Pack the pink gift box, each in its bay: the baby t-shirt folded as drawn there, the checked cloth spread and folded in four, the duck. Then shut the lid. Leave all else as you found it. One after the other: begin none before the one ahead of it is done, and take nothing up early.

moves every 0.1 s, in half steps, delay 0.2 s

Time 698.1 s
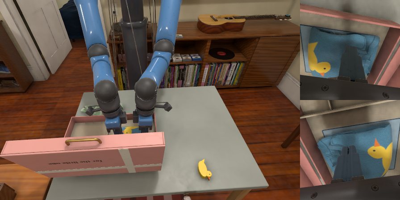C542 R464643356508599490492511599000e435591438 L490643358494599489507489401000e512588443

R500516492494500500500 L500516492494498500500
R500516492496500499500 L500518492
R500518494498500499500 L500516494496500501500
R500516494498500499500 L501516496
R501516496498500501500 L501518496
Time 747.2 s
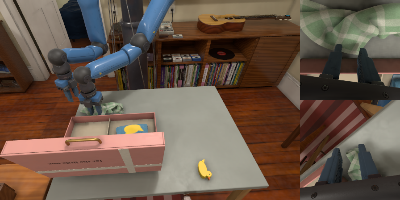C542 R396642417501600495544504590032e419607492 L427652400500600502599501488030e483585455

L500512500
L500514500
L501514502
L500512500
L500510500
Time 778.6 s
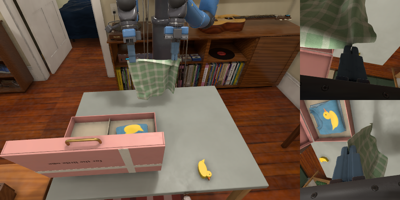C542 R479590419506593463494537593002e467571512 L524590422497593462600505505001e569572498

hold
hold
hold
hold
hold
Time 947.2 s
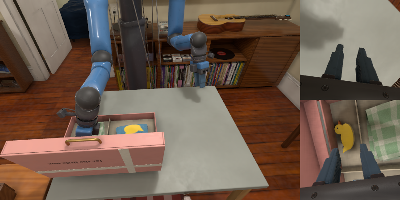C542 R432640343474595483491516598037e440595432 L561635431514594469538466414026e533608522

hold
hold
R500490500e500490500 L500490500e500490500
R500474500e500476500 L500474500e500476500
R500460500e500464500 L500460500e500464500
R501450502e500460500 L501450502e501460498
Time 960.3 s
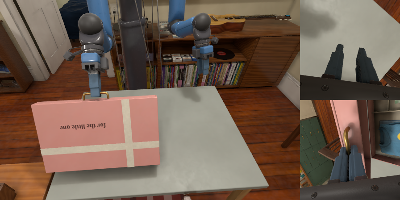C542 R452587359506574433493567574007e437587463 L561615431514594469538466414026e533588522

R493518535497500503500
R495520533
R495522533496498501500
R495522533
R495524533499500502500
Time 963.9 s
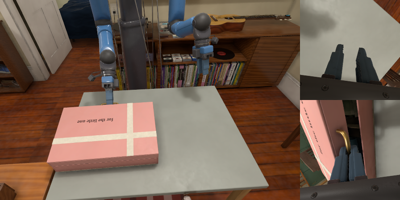C542 R448636396506569428492572569007e426580515 L561615431514594469538466414026e533588522

R500506500
R500506500
R500506500
R500508500501502498500
R500508500
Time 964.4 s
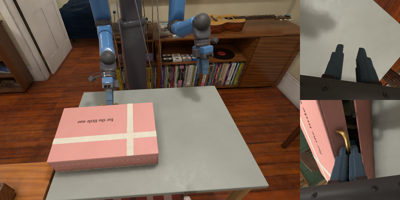C542 R448637396506569428492572569007e426580514 L561615431514594469538466414026e533588522

R500508500
R500508500
R500508500
R500508500
R500510500
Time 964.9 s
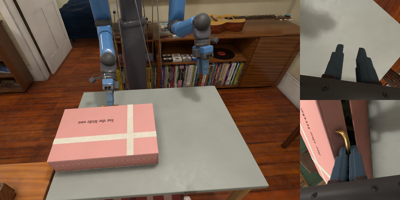C542 R448639397506570428493572569007e426580514 L561615431514594469538466414026e533588522

R500510500
R500508500
R500508500
R500510500
R500508500
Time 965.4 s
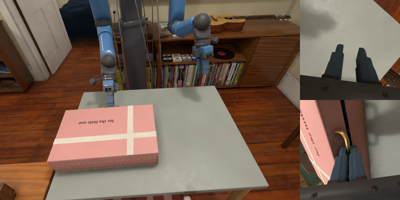C542 R448642397506569428493572569007e426580514 L561615431514594469538466414026e533588522

R500508500
R500508500
R500506500
R500506500
R500508500501502498500
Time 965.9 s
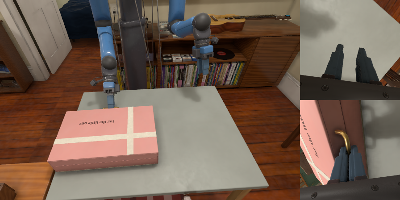C542 R448644397506569428493572569007e426581513 L561615431514594469538466414026e533588522

hold
R499500498500500500500
R500500500501502498500
R500500500501502498500
hold
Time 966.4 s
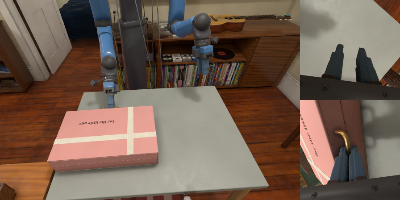C542 R448644397506569428492572569007e426581514 L561615431514594469538466414026e533588522

hold
hold
L500500500500500500508
hold
R500500500501502498500
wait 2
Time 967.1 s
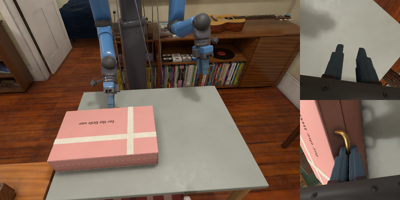C542 R448644397506569428493572569007e426581514 L561615431514594469538466414026e533588522

hold
R500500500499502498504 L500500500500500500509
hold
hold
hold
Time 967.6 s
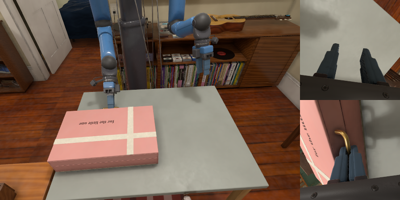C542 R448644397506570428493572569007e426581513 L561615431514594469538466414043e533588522

R499500502499502498505 L500498500500500500508
hold
R500498500500500500500 L500500500500500500509
R499492504502500499500 L500500500
R499488511504500499500 L500500500500500500508
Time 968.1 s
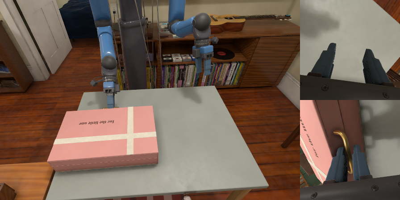C542 R448644397506569428495572569016e426580514 L561615431514594469538466414051e533588522

R500486515
R500486515504502499503 L500500500500500500509
R498486515
R497486513504500499514 L500498500500500500509
R499484511509500502500
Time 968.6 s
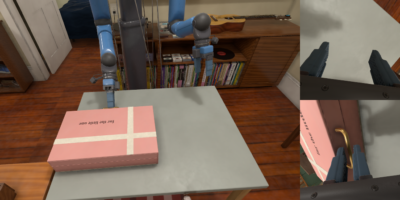C542 R448641400506571430495570571016e425579516 L561615431514594469538466414077e533588522

R499478513515500502520 L500500500500500500508
R499472513519500501500
R499468513519500501515
R499462511519500501500
R498456507519500501515
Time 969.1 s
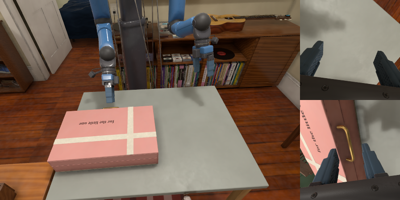C542 R447636404505578438495562578044e425579517 L561615431514594469538466414094e533588522

R498450507519500501500
R500448506517500501512
R499448504517500501500
R499448502517500501509
R499450502515500502500
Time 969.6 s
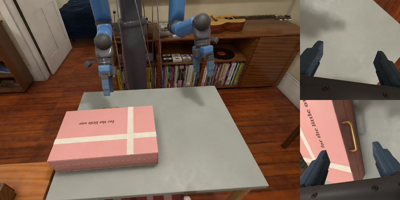C542 R447623406505588452494548588085e427581512 L561615431514594469538466414094e533588522

R499458504511500501500
R499476502506500500500
R500492500
hold
hold
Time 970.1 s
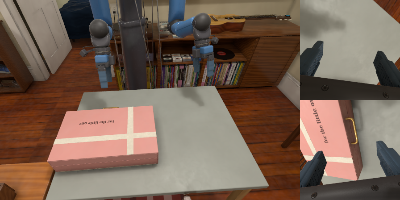C542 R447612407504593463494538592094e430585503 L561615431514594469538466414094e533588522

hold
hold
hold
hold
hold
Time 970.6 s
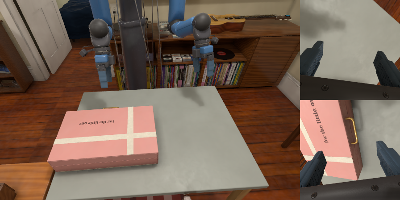C542 R447612407504593463494537593094e430585502 L561615431514594469538466414094e533588522

hold
hold
hold
hold
hold
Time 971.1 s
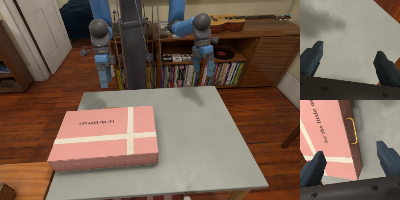C542 R447612407504593463494537593094e430585502 L561615431514594469538466414094e533588522

done
